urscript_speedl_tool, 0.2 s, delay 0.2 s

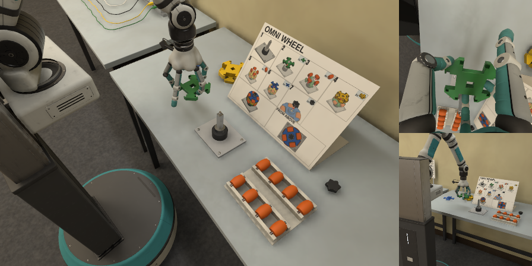R -67 573 686, -1 100 1, 99 1 -11, 81, tips 0 -48 146, 95 -31 143, 29 39 146, -29 40 146, -96 -32 142. Base. Camera 711, -4 77 63, 100 5 0

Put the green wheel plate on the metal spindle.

speedl(in_tool([-0.173, 0.179, -0.042, 0.00, 0.00, 0.16]), a=5)
rq_move(148)
set_thumb([0.000, 0.000, 0.000])
set_index([0.000, 0.000, 0.000])
set_middle([0.000, 0.000, 0.000])
set_ring([0.000, 0.000, 0.000])
set_little([0.000, 0.000, 0.000])
set_base([0.000, 0.000, 0.00])
